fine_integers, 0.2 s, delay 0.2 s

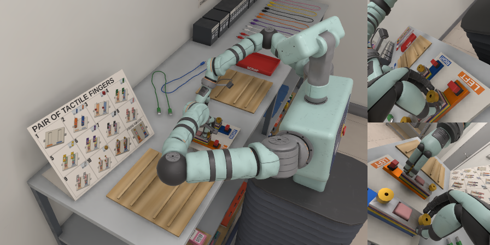R 471 -48 919, 0 -2 -100, 23 97 -2, 26, tips 12 20 105, 18 58 105, 4 59 106. L 388 57 918, 0 2 -100, -5 100 2, 24, tips 13 -21 104, 19 -58 105, 3 -58 105. Base. Camera 11 926 1847, 36 -64 -68, -87 -50 1
47069,-4831,91866,3617,31166,-254,2597,1248,2017,10473,1806,5836,10525,351,5912,10590,38796,5680,91801,714,-31394,-264,2447,1338,-2134,10407,1855,-5832,10524,329,-5848,10543,0,0,0

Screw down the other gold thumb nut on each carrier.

47136,-4801,91931,-9773,29864,-28,2647,1256,2046,10477,1807,5853,10523,351,5904,10489,38723,5468,91813,13669,-28262,-113,2584,1288,-2041,10409,1754,-5911,10524,329,-5868,10541,-1,19,0
